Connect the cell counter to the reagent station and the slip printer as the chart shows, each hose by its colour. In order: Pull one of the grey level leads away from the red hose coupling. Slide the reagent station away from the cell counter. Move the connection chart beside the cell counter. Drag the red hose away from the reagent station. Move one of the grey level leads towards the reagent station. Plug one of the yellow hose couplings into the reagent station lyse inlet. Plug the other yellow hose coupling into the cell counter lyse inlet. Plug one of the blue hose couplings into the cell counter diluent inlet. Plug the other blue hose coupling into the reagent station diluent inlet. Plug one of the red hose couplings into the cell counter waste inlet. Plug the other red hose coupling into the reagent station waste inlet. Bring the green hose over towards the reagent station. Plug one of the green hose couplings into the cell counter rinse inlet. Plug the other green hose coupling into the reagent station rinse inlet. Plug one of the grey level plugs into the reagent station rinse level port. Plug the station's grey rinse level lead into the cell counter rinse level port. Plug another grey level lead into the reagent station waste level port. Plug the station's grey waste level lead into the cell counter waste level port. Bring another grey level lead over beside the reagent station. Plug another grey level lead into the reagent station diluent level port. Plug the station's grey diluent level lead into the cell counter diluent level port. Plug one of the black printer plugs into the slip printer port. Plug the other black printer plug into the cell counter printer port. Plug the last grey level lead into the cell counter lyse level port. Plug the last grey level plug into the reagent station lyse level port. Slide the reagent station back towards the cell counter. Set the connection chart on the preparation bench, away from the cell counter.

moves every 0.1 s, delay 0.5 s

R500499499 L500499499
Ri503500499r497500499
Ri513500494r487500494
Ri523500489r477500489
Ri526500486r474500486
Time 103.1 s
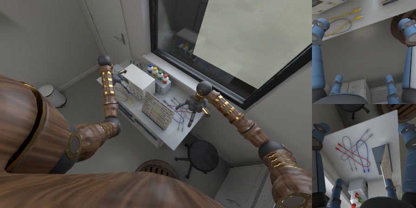C560 R566708354500600500404500527195t500390679i609500679m500609679r391500679e628643269 L419706405500600500596500473195t500610679i610500679m500390679r390500679e439665306 E516559

Ri522500486r478500486
Ri516500488r484500488
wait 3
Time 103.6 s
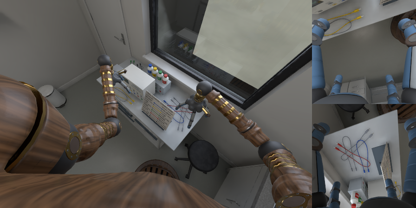C560 R566708354500600500404500527195t500390679i630500670m500609679r370500670e628643269 L419706405500600500596500473195t500610679i610500679m500390679r390500679e439664306 E516559

B500502499
B501505498
B503511496
L499500499 B504517494
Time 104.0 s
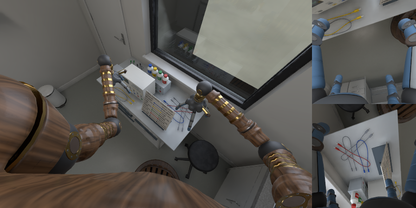C560 R566708354500600500404500527195t500390679i645500658m500609679r355500658e628643269 L419706405500600500596500473195t500610679i610500679m500390679r390500679e439665306 E516559

R498500500 B505523491
B506527489
B508532487
B509537486
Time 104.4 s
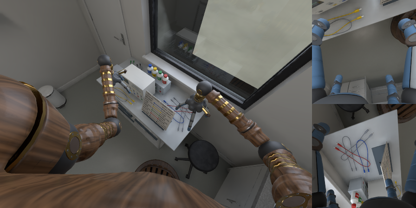C560 R565708354500600500404500527195t500390679i646500658m500609679r354500658e627643270 L419706405500600500596500473195t500610679i610500679m500390679r390500679e438665307 E516559

B510542484
B510545482
B511549480
B513552479
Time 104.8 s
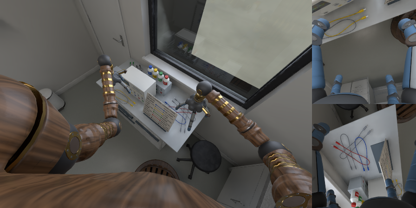C560 R566708354500600500404500527195t500390679i646500658m500609679r354500658e627643270 L419706405500600500596500473195t500610679i610500679m500390679r390500679e439665306 E516559

B514555479
B514558478
B514560476
B515562475
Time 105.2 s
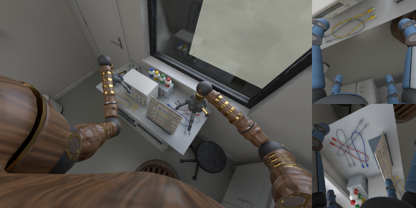C560 R566708354500600500404500527195t500390679i646500658m500609679r354500658e627643270 L419706405500600500596500473195t500610679i610500679m500390679r390500679e439665306 E516559

B515563476
B515563476
B515563475
B516563475
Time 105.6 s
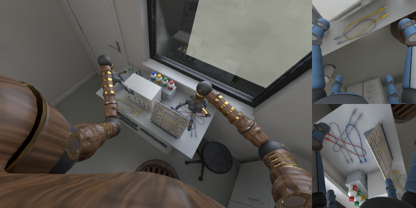C560 R566708354500600500404500527195t500390679i646500658m500609679r354500658e627643270 L419706405500600500596500473195t500610679i610500679m500390679r390500679e439664306 E516559

B515562475
B515560476
B514558477
B514556478
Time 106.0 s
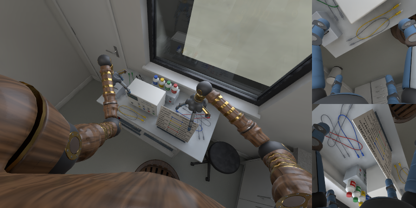C560 R566708354500600500404500527195t500390679i646500658m500609679r354500658e628643270 L419706405500600500596500473195t500610679i610500679m500390679r390500679e439665306 E516559

B513554479
B512551480
B511547481
B510543483
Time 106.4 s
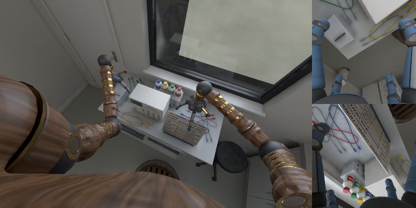C560 R566708354500600500404500527195t500390679i646500658m500609679r354500658e628643269 L419706404500600500596500473195t500610679i610500679m500390679r390500679e440664306 E516559

B509539485
B508535486
B507530488
B506524490
